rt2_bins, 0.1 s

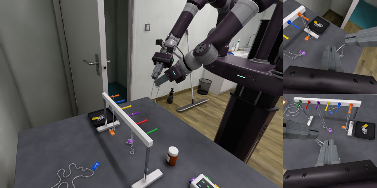R 495 -109 1065, 59 43 -68, 59 -81 0, 2. L 509 -46 1059, 46 -57 -68, -78 -63 0, 2. Base. Camera 804 481 1292, -34 -83 -44, -93 35 6

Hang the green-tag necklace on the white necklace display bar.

0 132 140 135 129 128 133 245 131 140 136 128 128 132 246 128 128 128
